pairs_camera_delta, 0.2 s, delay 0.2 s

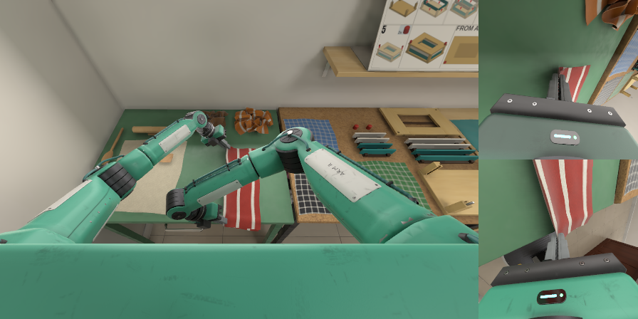R -61 229 685, 57 47 67, 82 -32 -48, 3. L -59 -61 888, 58 47 67, 82 -33 -47, 3. Base. Head 0 55. Camera 1506, 0 -57 -82

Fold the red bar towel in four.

R: position x=+0 y=+1 z=+1 grip=+37 | L: position x=+0 y=+0 z=+0 grip=+37 | base forward=+0 left=+0 turn_left=+0.0
